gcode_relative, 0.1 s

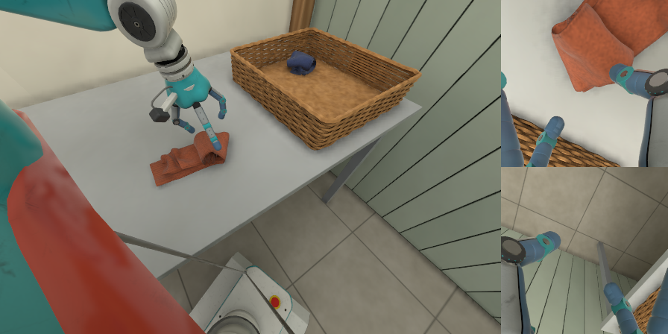R 402 -239 259, 0 -1 -100, 62 78 0, 60, tips 0 -37 124, 96 0 109, 0 36 123, -92 0 112. L 336 332 100, 18 -7 -98, -87 46 -19, 62, tips 0 38 123, 95 0 110, 0 -38 123, -96 0 108. Base. Head 37 54. Camera 133 44 383, 46 35 -81, 60 -80 0

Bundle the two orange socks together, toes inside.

T1 G91 G1 X0.0 Y0.0 Z0.0 A0.0 B0.0 C0.0 S59.4
T2 G91 G1 X4.8 Y-2.5 Z-3.4 A1.9 B3.3 C-0.6 S66.0
T2 M100 (middle) 0.0 -1.3 0.0
